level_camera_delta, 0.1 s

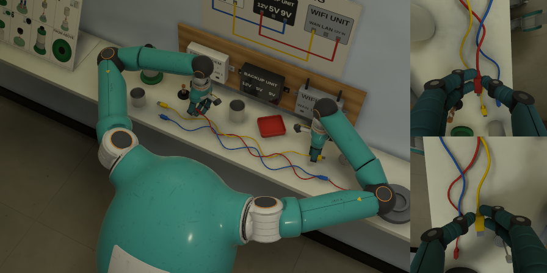R 363 1504 998, 2 100 -2, 30 2 96, 7, tips 0 -13 145, 12 9 146, -12 14 146. L -19 1484 1167, -5 100 4, -68 0 -74, 5, tips 0 11 145, 12 -10 146, -12 -12 147. Base. Camera 1567, 0 81 58, 100 0 0

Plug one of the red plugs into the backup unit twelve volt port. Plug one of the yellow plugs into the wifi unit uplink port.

R493484511502482500493t500523488i500482491m500481492 L515469504500518500495t500478488i500517492m500520491 B500500500
